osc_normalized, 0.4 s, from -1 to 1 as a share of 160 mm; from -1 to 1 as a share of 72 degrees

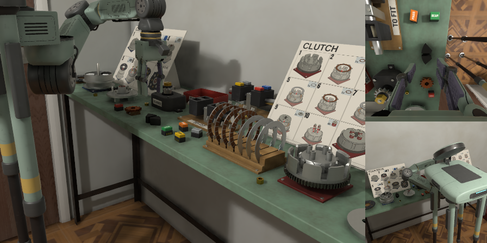R 499 -87 113, 0 1 -100, -100 0 0, 49. Base. Camera -61 -1011 356, 57 76 -31, 81 -59 1

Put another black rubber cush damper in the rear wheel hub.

[-0.010, -0.032, -0.183, 0.000, -0.001, -0.003, 0.18, 0.000, 0.000, 0.000]
